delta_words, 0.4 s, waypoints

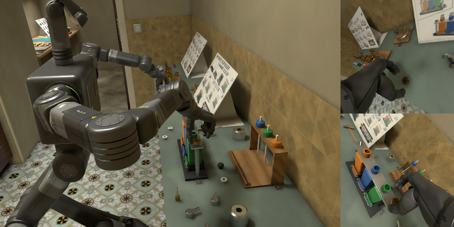R 72 491 820, -1 100 0, 82 1 57, 53, tips 15 8 125, 24 76 125, 6 77 126, -10 40 66, -22 39 60. L -86 593 1569, 1 100 0, -65 0 -76, 50, tips 15 -15 124, 23 -79 125, 6 -80 126, -10 -40 66, -21 -39 60. Base. Camera 1470, -3 43 90, 100 7 0

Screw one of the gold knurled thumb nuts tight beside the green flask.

R right 18 away 4 tipaway 0 close 18t499519498i500500500m500500500r500500500l500500500 L down 1 away 1 tipaway 0 open 1t500500500i500500500m500501500r500500500l501500500 B500500501
